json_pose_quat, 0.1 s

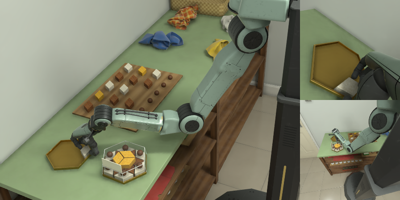R 673 284 793, 0 0 -100, 98 -20 0, 28, tips 22 24 129, 22 88 130, 8 54 83, -13 49 74. Base. Camera -228 1336 1996, 39 -72 -58, -90 -42 -8
{"arm": {"position": [0.673, 0.284, 0.793], "rotation": [0.001, 0.774, 0.634, 0.000], "gripper": 0.028, "thumb": [0.022, 0.024, 0.129], "index": [0.022, 0.088, 0.130], "middle": [0.008, 0.054, 0.083], "ring": [-0.013, 0.049, 0.074]}, "base": [0.000, 0.000, 0.000]}

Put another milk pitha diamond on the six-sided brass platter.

{"arm": {"position": [0.673, 0.284, 0.795], "thumb": [0.022, 0.024, 0.128], "index": [0.022, 0.089, 0.130], "middle": [0.008, 0.053, 0.089], "ring": [-0.013, 0.049, 0.079]}}
